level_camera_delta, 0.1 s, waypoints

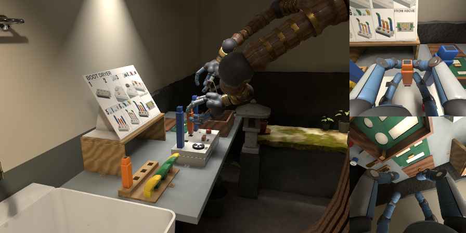R 175 287 1618, -45 84 31, -88 -48 2, 70, tips 0 -45 178, 45 0 179, 0 45 179, -45 0 179. L 74 365 1302, -84 42 34, -1 -64 77, 39, tips 0 26 178, 27 -3 177, 3 -32 177, -29 3 178. Base. Camera 555, -1 28 96, 100 3 0

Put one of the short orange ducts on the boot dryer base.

R500500500500500500499t500500500i500500500m500500500r500500500 L501500500500500500485t501491496i486512493m487514493r514488493 B501500500
